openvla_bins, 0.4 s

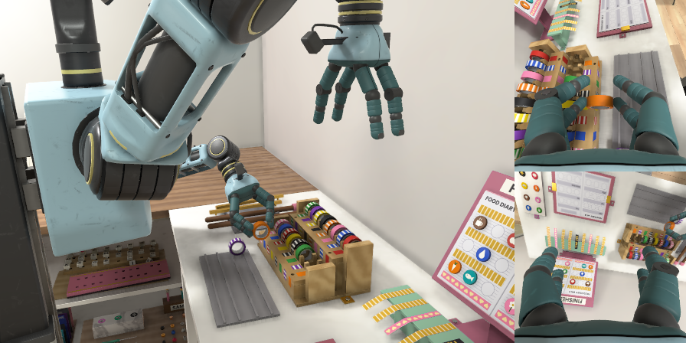R 145 -76 609, 3 95 30, -47 -26 85, 112, tips 19 -66 131, 19 66 131, -19 66 131, -19 -66 131. L 5 122 953, 41 78 -46, -91 35 -21, 30, tips 19 25 131, 19 -22 130, -19 -27 131, -19 27 131. Base. Camera 532, -3 -95 -30

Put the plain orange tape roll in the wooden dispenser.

128 128 128 128 128 128 255 128 128 128 128 128 128 128 128 128 128 128 128 178 137 82 135 139 109 69 128 128 128 128 128 128 128 128 128 128 128 128 128 128 128
